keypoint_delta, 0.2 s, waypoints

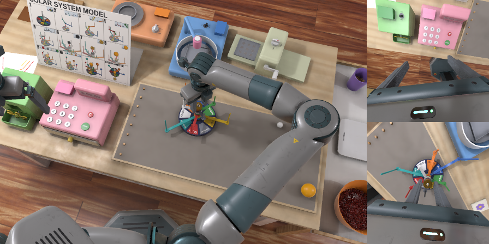R 49 1039 481, 0 100 0, 83 0 56, 38. L -495 873 390, 0 100 0, 100 0 4, 128. Base. Camera 1177, -1 93 37, 100 1 0

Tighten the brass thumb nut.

R501500499527500480470500524 L500500500 B500500500
